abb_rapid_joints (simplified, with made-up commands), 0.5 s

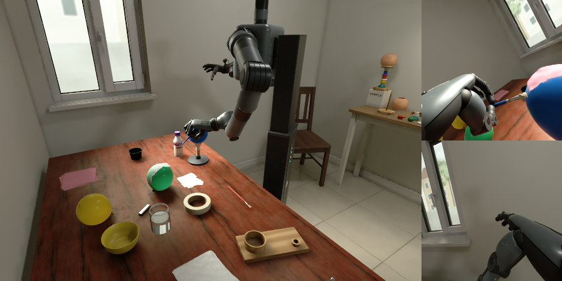R joints -22 32 -1 129 4 -30 78, 533 -318 402, 67 48 -56, 72 -61 34, 96, tips 17 -36 107, 32 130 106, 6 131 107, -20 131 104. L joints -49 61 -36 118 -81 -65 146, 266 323 202, 57 13 -81, -68 -48 -56, 0, tips 17 -37 107, 24 -52 109, 6 -45 64, -14 -43 56. Torso joints 829. Base. Camera -357 1213 648, 45 -80 -40, -87 -49 -1
T_ROB_R: MoveAbsJ [-21.8,31.7,-0.6,129.5,4.0,-30.2,78.3], v10, fine, tool0;
T_ROB_R: g_MoveTo 96.0;
T_ROB_R: Set_thumb [16.6,-36.2,106.7];
T_ROB_R: Set_index [31.8,129.8,106.4];
T_ROB_R: Set_middle [5.6,131.0,107.0];
T_ROB_R: Set_ring [-20.5,130.6,103.7];
T_ROB_L: MoveAbsJ [-48.7,60.7,-36.2,117.6,-81.3,-65.1,145.7], v10, fine, tool0;
T_ROB_L: g_MoveTo 0.0;
T_ROB_L: Set_thumb [16.9,-36.6,107.2];
T_ROB_L: Set_index [24.4,-52.2,108.8];
T_ROB_L: Set_middle [5.6,-44.5,63.5];
T_ROB_L: Set_ring [-13.6,-43.2,56.1];
Set_torso [829.2];
Set_base [0.0,0.0,0.0];

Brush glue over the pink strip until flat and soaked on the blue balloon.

T_ROB_R: MoveAbsJ [-21.8,31.7,-0.7,129.4,4.0,-30.1,78.2], v10, fine, tool0;
T_ROB_R: Set_thumb [16.2,-37.1,105.1];
T_ROB_R: Set_index [31.7,129.4,106.6];
T_ROB_R: Set_middle [5.6,131.0,106.9];
T_ROB_R: Set_ring [-20.1,131.4,103.6];
T_ROB_L: MoveAbsJ [-52.8,67.0,-33.6,120.7,-79.8,-66.5,149.2], v60, fine, tool0;
T_ROB_L: g_MoveTo 0.3;
T_ROB_L: Set_thumb [18.1,-39.8,106.0];
T_ROB_L: Set_index [23.4,-47.6,105.7];
T_ROB_L: Set_middle [5.6,-44.6,63.4];
T_ROB_L: Set_ring [-13.5,-43.2,56.5];
